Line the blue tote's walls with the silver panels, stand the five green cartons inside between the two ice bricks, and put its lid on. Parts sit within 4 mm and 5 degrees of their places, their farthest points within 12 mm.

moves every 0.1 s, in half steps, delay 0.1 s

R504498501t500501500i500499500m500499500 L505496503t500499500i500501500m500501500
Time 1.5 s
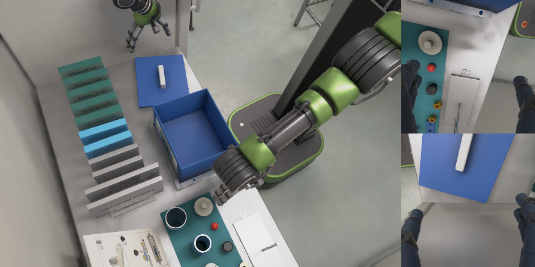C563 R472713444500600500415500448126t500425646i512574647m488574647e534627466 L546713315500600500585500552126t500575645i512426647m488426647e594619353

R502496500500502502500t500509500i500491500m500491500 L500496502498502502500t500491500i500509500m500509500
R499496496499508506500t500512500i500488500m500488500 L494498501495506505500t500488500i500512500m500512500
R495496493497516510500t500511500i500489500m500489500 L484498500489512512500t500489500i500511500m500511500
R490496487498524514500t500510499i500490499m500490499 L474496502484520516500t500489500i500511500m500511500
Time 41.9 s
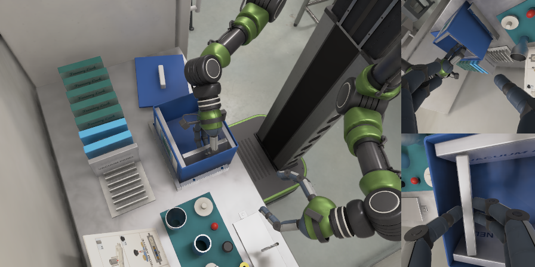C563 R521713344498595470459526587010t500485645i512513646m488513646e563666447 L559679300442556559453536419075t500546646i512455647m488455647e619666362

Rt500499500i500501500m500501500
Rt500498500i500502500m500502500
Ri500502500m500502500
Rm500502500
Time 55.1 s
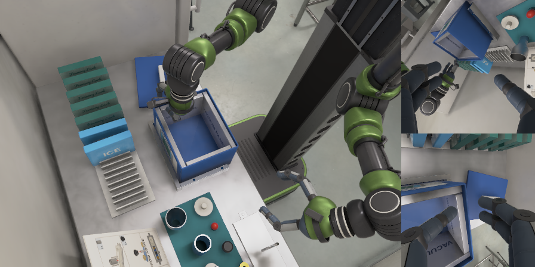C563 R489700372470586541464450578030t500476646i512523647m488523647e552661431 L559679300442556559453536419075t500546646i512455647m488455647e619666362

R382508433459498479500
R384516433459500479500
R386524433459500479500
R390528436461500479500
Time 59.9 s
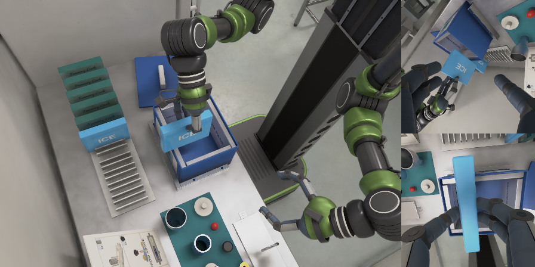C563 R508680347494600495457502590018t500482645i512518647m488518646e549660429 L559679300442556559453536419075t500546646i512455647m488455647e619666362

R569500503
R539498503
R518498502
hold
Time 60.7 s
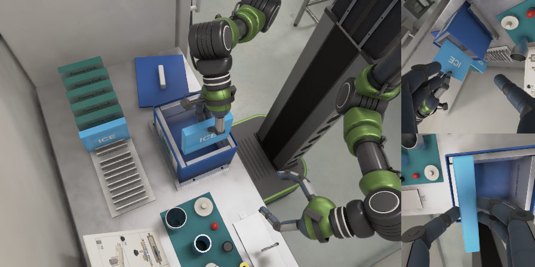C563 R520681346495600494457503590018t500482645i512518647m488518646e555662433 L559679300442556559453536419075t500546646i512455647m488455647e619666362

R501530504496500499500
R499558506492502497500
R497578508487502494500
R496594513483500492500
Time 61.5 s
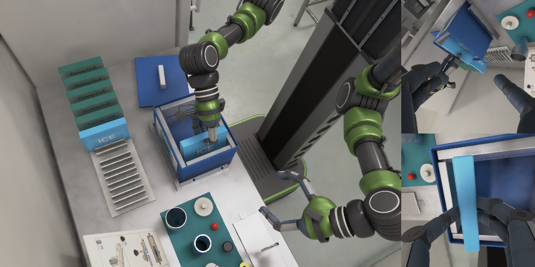C563 R519704348502598480458519589018t500482645i512518647m488518646e560665443 L559679300442556559453536419075t500546646i512455647m488455647e619666362

R504552497492500497500
R505530493
R505518495498500500500
hold
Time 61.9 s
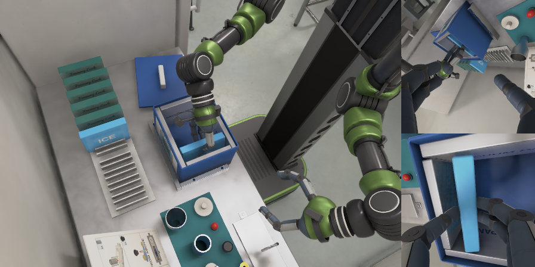C563 R519713347504597475458524588018t500482645i512518646m488518646e562665446 L559679300442556559453536419075t500546646i512455647m488455647e619666362

R502504502t500513496i500487496m500488496
Rt500504499i500496499m500496499
Rt500499500i500501500m500501500
Rt500499499i500503500m500503500
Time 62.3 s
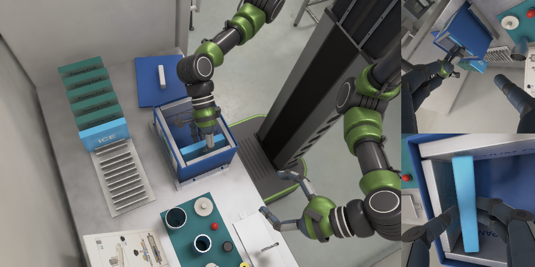C563 R519714347504597475459525588020t500481645i512518647m488518646e562665446 L559679300442556559453536419075t500546646i512455647m488455647e619666362

Rt500498499i500503500m500504500
hold
hold
R502496502496500499500i500501500
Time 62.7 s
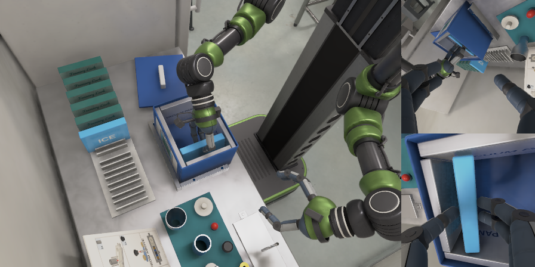C563 R519714347504597475459525588025t500479645i512521647m488522646e562665446 L559679300442556559453536419075t500546646i512455647m488455647e619666362

R502492502491500495500
R502486502485500494500
R504482499483500492500
R506480497481500491500
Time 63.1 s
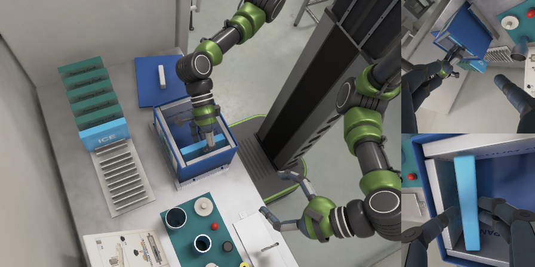C563 R519713347507595470459530586026t500479645i512522647m488522646e562665447 L559679300442556559453536419075t500546646i512455647m488455647e619666362

R505480495481500491500t500499501
R509484489483500492500
R510490485
R508496487494500497500t500499500
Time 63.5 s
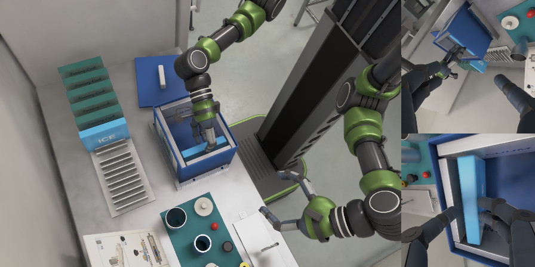C563 R520710345511591460461541582027t500478645i512522647m488522646e563666448 L559679300442556559453536419075t500546646i512455647m488455647e619666362

hold
hold
hold
hold
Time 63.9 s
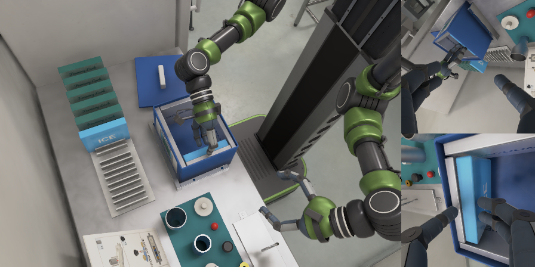C563 R521710344512590458461543582028t500477645i512522647m488522646e563666448 L559679300442556559453536419075t500546646i512455647m488455647e619666362

R500484502
R496470503
R482448504502500502500
R465436509506500503500t500498500i500502500m500501500
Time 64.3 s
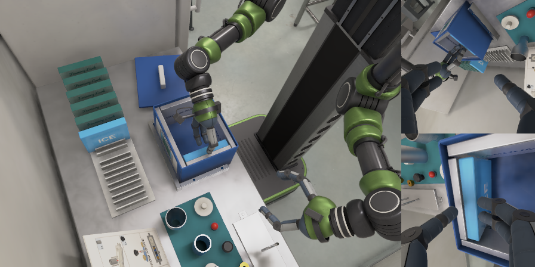C563 R521707344512590458461543582028t500477645i512522647m488522646e563666448 L559679300442556559453536419075t500546646i512455647m488455647e619666362

R435446513511502505500
R406468519515502506500
R382488522519500505500m500501500
R366498526521500507500
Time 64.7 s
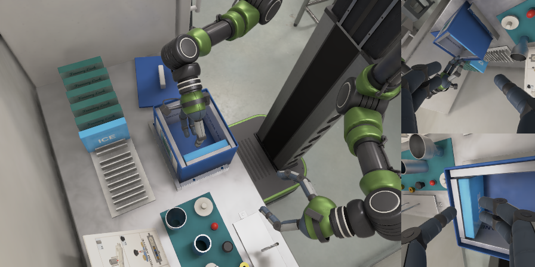C563 R509699346509593464461537584031t500475645i512523647m488523646e558665444 L559679300442556559453536419075t500546646i512455647m488455647e619666362

R360500527521500509500
R361502529523502509500
R363506529523500509500
R363512529523500509500
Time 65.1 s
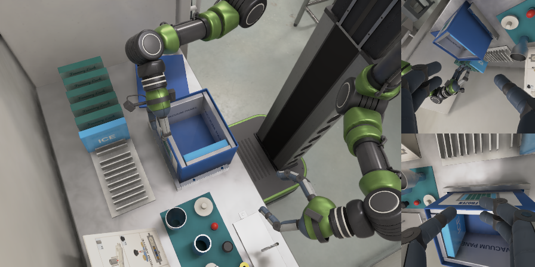C563 R485700350505597476460524588031t500475645i512523647m488523647e544660435 L559679300442556559453536419075t500546646i512455647m488455647e619666362

R362520527521500509500
R364524527521502509500
R370526526521502509500
R378524525519502509500
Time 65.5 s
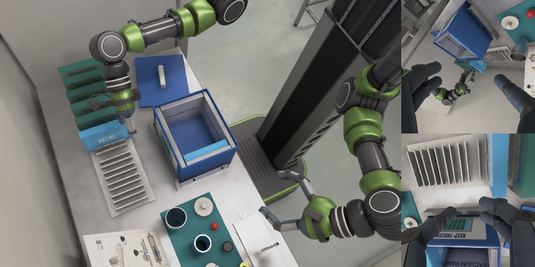C563 R465703354502599487459512590031t500475645i512523647m488523647e528651427 L559679300442556559453536419075t500546646i512455647m488455647e619666362

R402520521515500508500
R430514518511500505500
R461506511506500503500
hold
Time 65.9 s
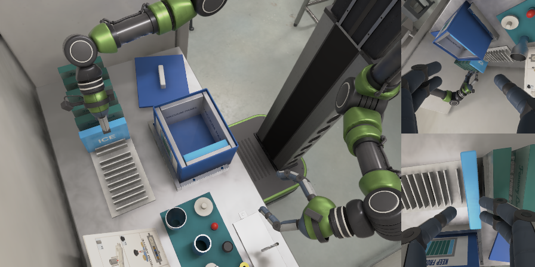C563 R446708358498600498459501591031t500475645i512523647m488523647e513639421 L559679300442556559453536419075t500546646i512455647m488455647e619666362

hold
hold
hold
hold
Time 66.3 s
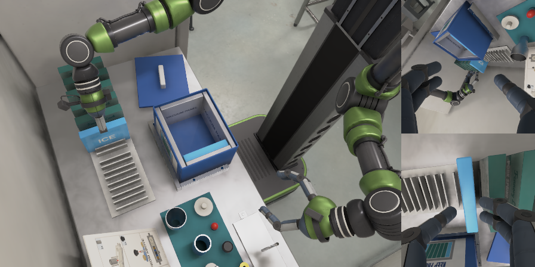C563 R444707358497600499459500591031t500475645i512523647m488523647e511637420 L559679300442556559453536419075t500546646i512455647m488455647e619666362

hold
R502510502
R502520502500498500500
R500534502
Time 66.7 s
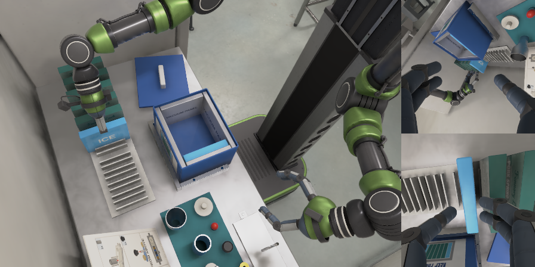C563 R444708358497600499459500591031t500475645i512523647m488523647e511637420 L559679300442556559453536419075t500546646i512455647m488455647e619666362

R500540502
R500542502500498500500
R500534502t500504500i500496500m500496500
R503522504i500495500m500495500
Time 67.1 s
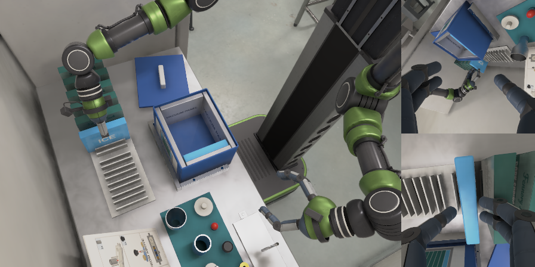C563 R444715358497600499458500591031t500475645i512523647m488523647e509633419 L559679300442556559453536419075t500546646i512455647m488455647e619666362

R503510506t500504500i500495500
R503504506t500504500i500495500m500495500
Rt500504500i500495500m500495500
Rt500499500i500498500m500501500
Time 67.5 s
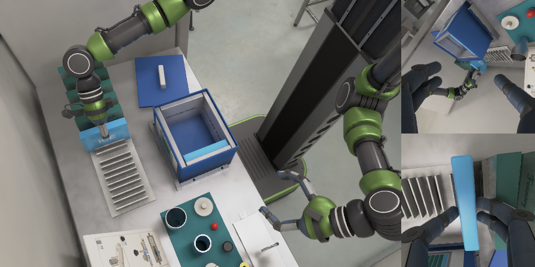C563 R444717359497600499458500591022t500479645i512518647m488518647e507631418 L559679300442556559453536419075t500546646i512455647m488455647e619666362

R503500504t500506498i500495498m500496498
Rt500514495i500490496m500490496
Rt500520492i500486494m500486495
Rt500518492
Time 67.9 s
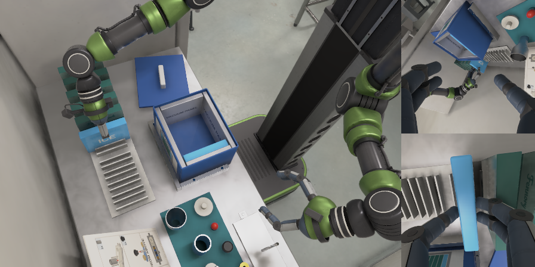C563 R444718359497600499458500591019t500481645i512517646m488517646e507631418 L559679300442556559453536419075t500546646i512455647m488455647e619666362

R503494504i500485494m500486495
R502480502t500517493
R505458503
R508426503
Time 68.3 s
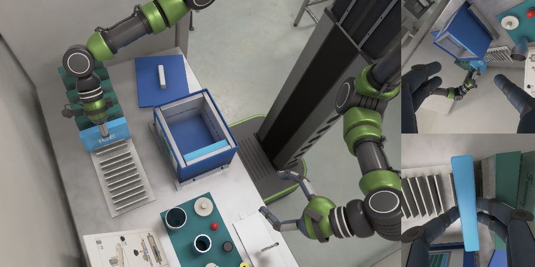C563 R444717359497600499458500591018t500482644i512517646m488517646e507632418 L559679300442556559453536419075t500546646i512455647m488455647e619666362

R517400506
R532380510
R548372514
R565372517502500502500
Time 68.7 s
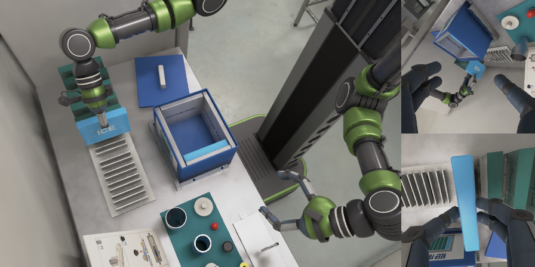C563 R447701359497600498458500591018t500482644i512517646m488517646e514639422 L559679300442556559453536419075t500546646i512455647m488455647e619666362

R579382519
R598406525
R617436528
R630466533502500500500
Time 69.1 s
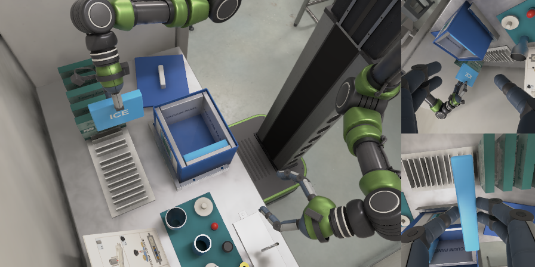C563 R460682363496600499458499591018t500482644i512517646m488517646e523648425 L559679300442556559453536419075t500546646i512455647m488455647e619666362

R638486536504498499500
R642498535
R642502535
R636504534502500500500
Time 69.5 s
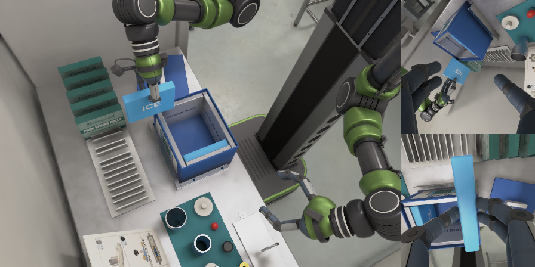C563 R483680368495600501458497590018t500482644i512517646m488517646e538657432 L559679300442556559453536419075t500546646i512455647m488455647e619666362

R627502531502500500500
R603502526
R575500520502500500500
R542500512
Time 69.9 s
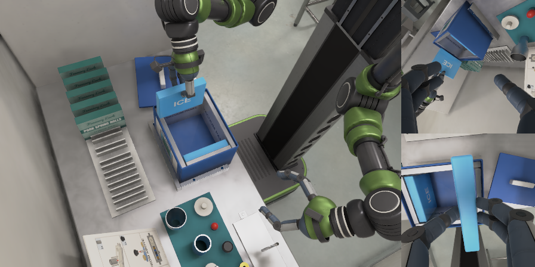C563 R503680373495600502458496590018t500482644i512517646m488517646e553663441 L559679300442556559453536419075t500546646i512455647m488455647e619666362

hold
hold
hold
hold
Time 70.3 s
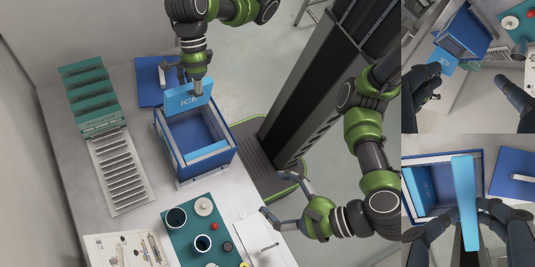C563 R506681374495600502458496590018t500482644i512517646m488517646e556664443 L559679300442556559453536419075t500546646i512455647m488455647e619666362

hold
R502514502502500502500
R502532500505500503500
R504558497511500505500
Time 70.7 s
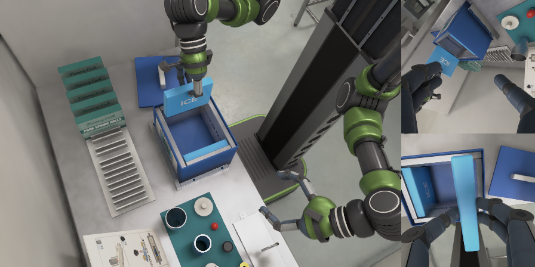C563 R506682374495600503458495590018t500482644i512517646m488517646e556664443 L559679300442556559453536419075t500546646i512455647m488455647e619666362

R505578495515500506500
R507594491519500509500
R508602487524500513500
R510602486526500515500
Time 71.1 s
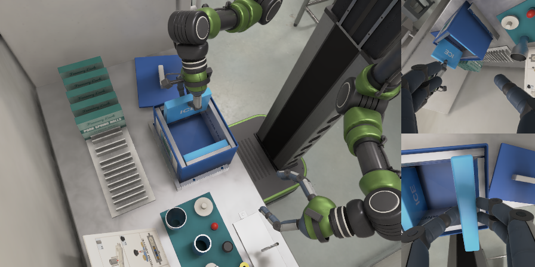C563 R507695373491599512458485590018t500482644i512517646m488517646e558665444 L559679300442556559453536419075t500546646i512455647m488455647e619666362

R509596489524500513500
R504574497517500510500
R499552506
R497530510
